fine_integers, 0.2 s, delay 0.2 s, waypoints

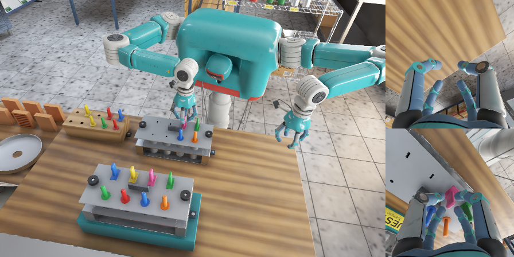R 381 -58 147, 1 -1 -100, -22 98 -1, 28, tips 0 -21 123, 21 0 123, 0 20 123, -21 0 123. L 370 340 183, 0 0 -100, -95 -33 0, 43, tips 0 28 123, 28 0 123, 0 -28 123, -29 0 123. Camera 1059 209 810, -67 -23 -70, -36 93 5
38105,-5836,14669,-3421,31176,-227,2765,0,-2067,12317,2060,0,12268,0,2038,12306,-2079,0,12293,36951,33951,18278,-25572,18243,33,4321,0,2815,12283,2821,0,12281,0,-2846,12289,-2902,0,12286

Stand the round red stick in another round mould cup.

40330,-11902,17342,-5416,30950,-137,2653,0,-2070,12344,2026,0,12256,0,2043,12269,-2065,0,12296,36882,33913,18340,-25537,18389,2,4350,0,2834,12287,2831,0,12276,0,-2874,12287,-2910,0,12282
